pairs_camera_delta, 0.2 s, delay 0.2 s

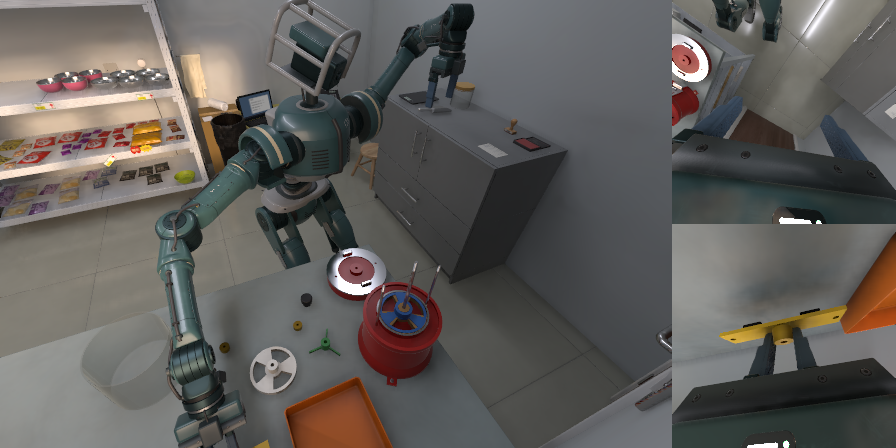R -197 446 563, 29 96 4, 90 -28 32, 25. L 320 -388 953, -2 75 66, 70 -47 54, 110. Base. Camera 775, 1 -75 -66

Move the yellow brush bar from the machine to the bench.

R: position x=-8 y=+13 z=+5 rotation rx=+0.0 ry=-0.1 rz=+0.1 grip=-25 | L: position x=+0 y=+0 z=+1 | base forward=+0 left=+0 turn_left=+0.0
